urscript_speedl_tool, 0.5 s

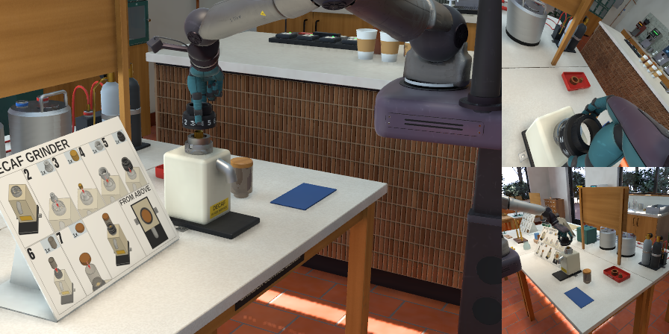R -113 414 1708, 1 100 -1, -4 1 100, 67, tips 15 6 124, 24 88 125, 6 88 125, -10 42 56, -22 42 51. Base. Camera 675, 0 30 95, 100 -1 0

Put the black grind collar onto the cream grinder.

speedl(in_tool([0.001, 0.019, 0.043, 0.00, 0.00, -0.26]), a=5)
rq_move(116)
set_thumb([0.000, 0.000, 0.000])
set_index([0.000, 0.000, 0.000])
set_middle([0.000, 0.000, 0.000])
set_ring([0.000, 0.000, 0.000])
set_little([0.000, 0.000, 0.000])
set_base([0.000, 0.000, 0.000])
